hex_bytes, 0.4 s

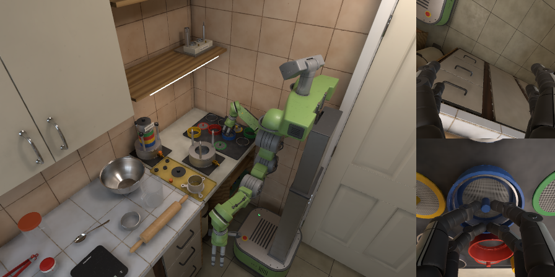R 147 1181 1515, -18 98 13, -57 1 -82, 12, tips 19 -14 147, 18 15 147, -18 8 144, -18 -7 144. L 52 1121 580, 0 100 0, -13 0 -99, 126, tips 18 74 147, 18 -74 147, -18 -74 147, -18 74 147. Base. Camera 1221, 0 63 77, 100 0 0

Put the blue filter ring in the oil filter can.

7F37F47C9800800800DCD8007E38028008117F480083880E8007C580E800800800800800800000800800800800800800800800800800800800800800800
